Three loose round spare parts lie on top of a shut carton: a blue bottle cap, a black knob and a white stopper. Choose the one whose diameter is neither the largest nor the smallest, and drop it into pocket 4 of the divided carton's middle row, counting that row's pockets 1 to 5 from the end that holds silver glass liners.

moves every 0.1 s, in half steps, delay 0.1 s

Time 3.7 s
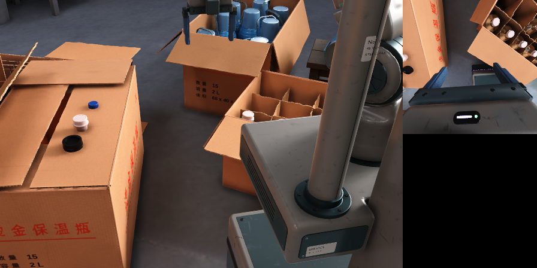C535 R507606513500600499598500520110e546496453

hold
R493502498
R479506494500498500500
R457512487501496502500
R433518481503494500500
R415522476504490502500
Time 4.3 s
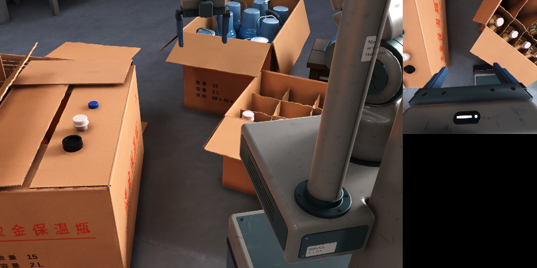C535 R501607511500600500598500522110e543497453

R404526472504488502500
R400528471504488502500
R397530471504488502485
R397530471505486503500
R398528472505484503487
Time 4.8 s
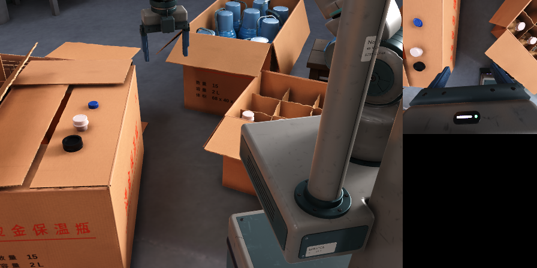C535 R475615504499600503595500532095e530505452

R398528472505484503500
R398530472505486503492
R400534471505486503500
R400536471505486503500
R401540472505488503500
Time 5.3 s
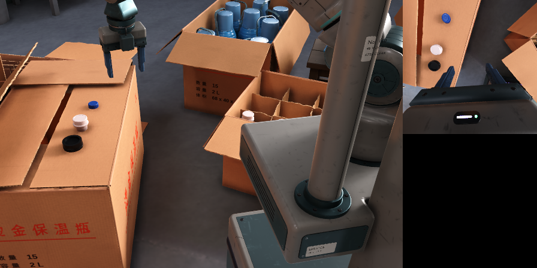C535 R448623497496600507590500545075e515518450

R403542474505490503500
R405548477504490502500
R409554478
R425560481501496502500
R444558488
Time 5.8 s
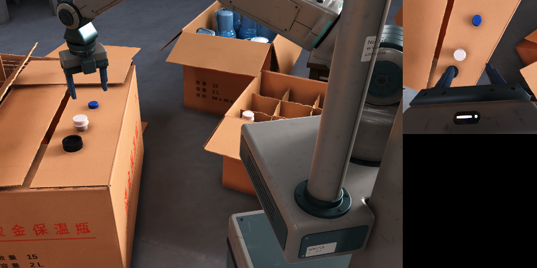C535 R424636491495599510586500551075e501540448

R465548496
R482536500
R493520501
hold
hold
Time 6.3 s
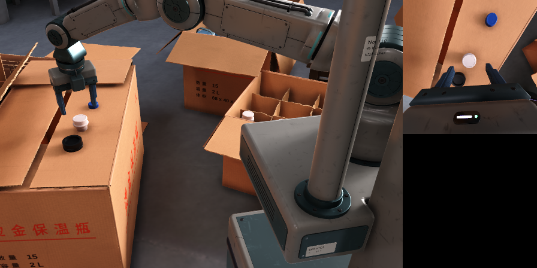C535 R417645490494599510585500552075e496557448

hold
R500500500
R500502500
R500512503
R497526505
R497548508
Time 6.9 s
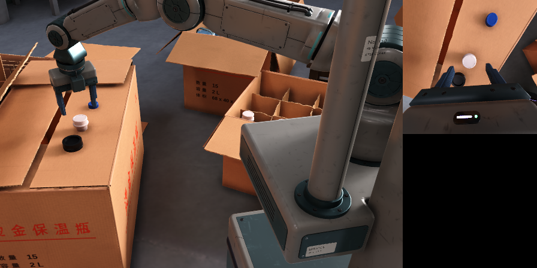C535 R417646490494599510585500552075e496558449

R495562510500498500500
R495562510
R495550507
R498534504501500502500
R500522503
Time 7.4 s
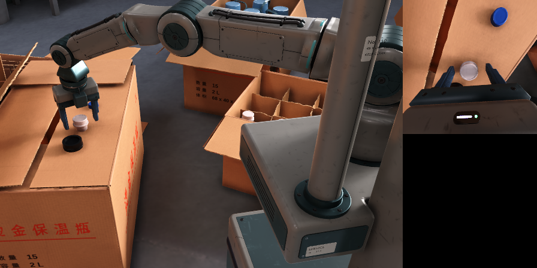C535 R416660492494599510585500553075e495573450

hold
hold
R500500500500500500460
R500500500500500500460
R500500500500500500460
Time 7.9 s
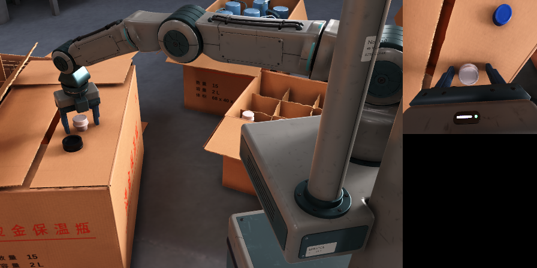C535 R416663492493599510585500552074e495575451

R500500500500500500460
R500500500500500500490
R500500500500500500490
R500500500500500500490
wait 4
R500484500
R503464503
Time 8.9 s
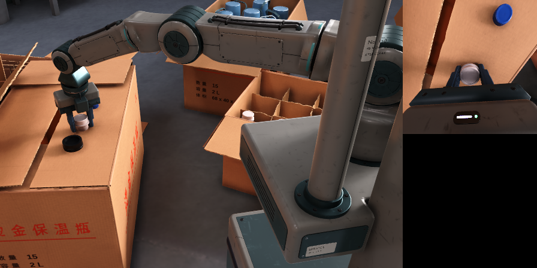C535 R416663492493599510585500553041e495576451

R516436510
R536424517
R563430530
R588454540
R605476547
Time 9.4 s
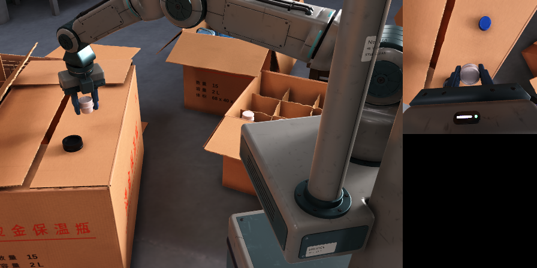C535 R423648496493599511585500553041e498554452

R607490547
R607504550
R607508550
R607510550
R607510547
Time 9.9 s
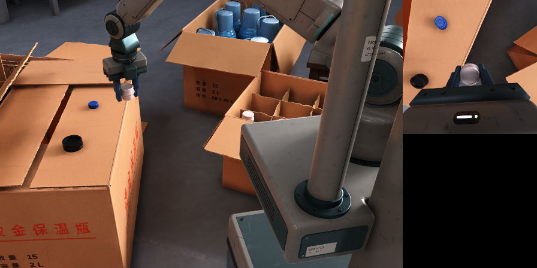C535 R450646508493599511585501553041e510534460

R607510547
R607510550499502498500
R607510550
R606510548
R606510548
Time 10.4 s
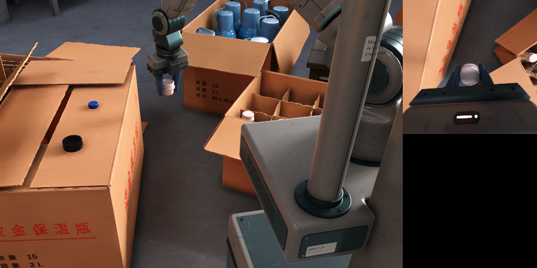C535 R478649520493599510585500552041e524527471

R607510550502500499500
R609510548
R607510547
R607510547
R606510548
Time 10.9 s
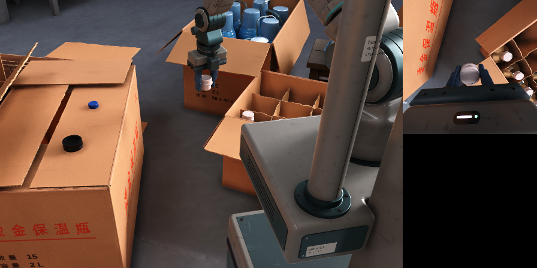C535 R506652533494599511585500552041e540524481

R606510548
R606510548
R607510547
R607510547
R607512547
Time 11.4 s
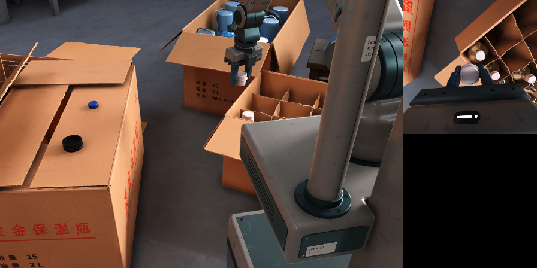C535 R534654545493599511585500552041e559526490

R606514548
R606518548
R605524547
R603532545
R596544543
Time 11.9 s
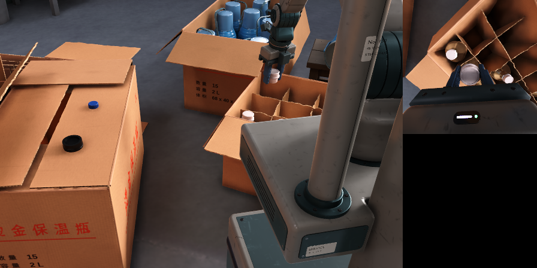C535 R562659558493599511585500552041e579532497

R588560540
R576576535500500497500
R551594522
R526606512
R510612505
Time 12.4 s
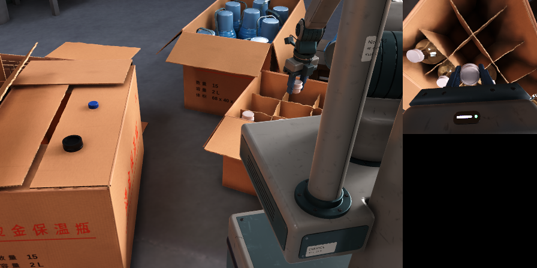C535 R583676567494599510585500552041e592551504

R504606502
R500592500
R499574498
R497552500
R498532501
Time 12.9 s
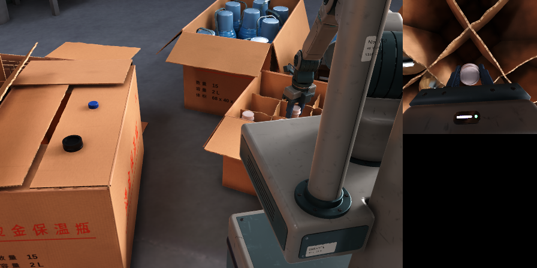C535 R585702567494599510585500552041e592575507

R500514500
hold
hold
hold
R498500501498500501515
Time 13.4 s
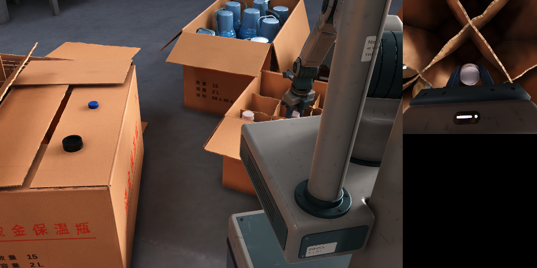C535 R585706567494599511585499552041e592579506

hold
R500500500500500500500
hold
R500498500
R500488500
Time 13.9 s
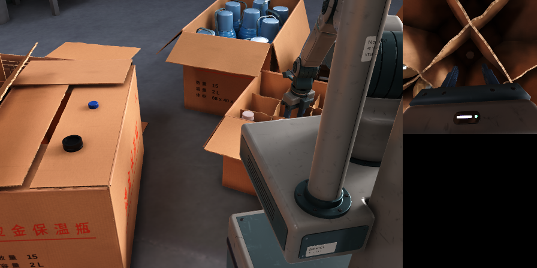C535 R585706568494599510585500552056e592579506

R500476500
R500454500
R500432500
R501412502
R503404500
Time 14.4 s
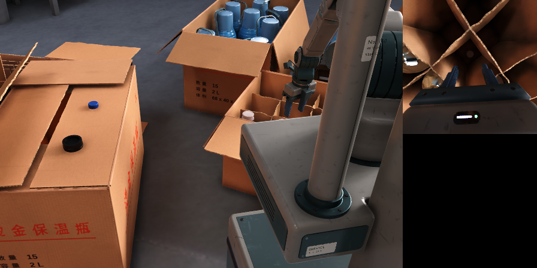C535 R584695568494599511585500552056e593570506

R502402499
R500406500
R500420500
R500436500
R500456500
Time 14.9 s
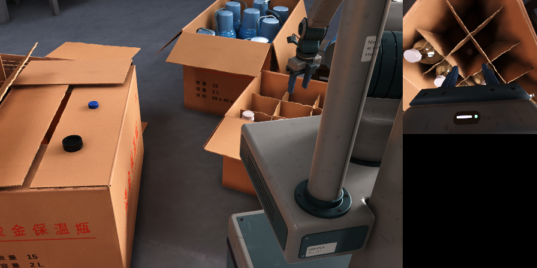C535 R585671567494599511585500552056e593549503

R500472500
R500488500
hold
hold
hold
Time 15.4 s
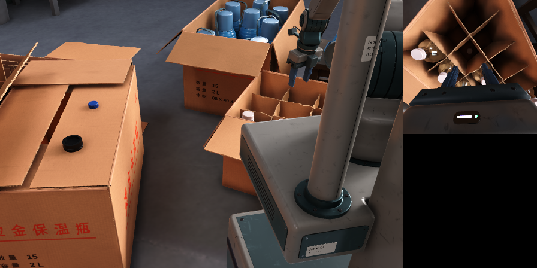C535 R585666568494599510585500552056e593544501

hold
hold
hold
hold
hold
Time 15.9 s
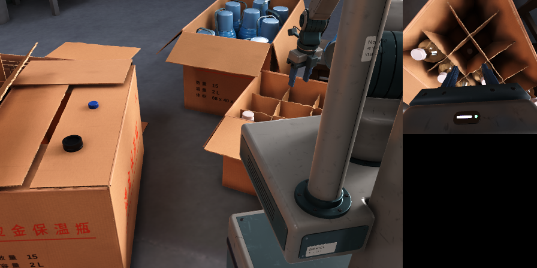C535 R585666568494599510585500552056e593544501

hold
hold
hold
hold
hold
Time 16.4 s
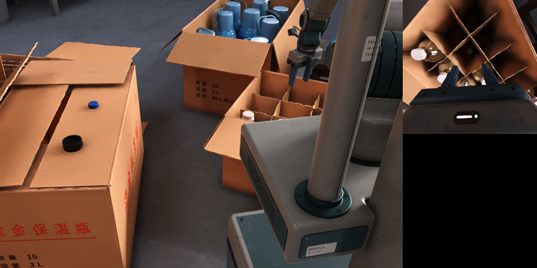C535 R585666568494599510585500552056e593544501

done
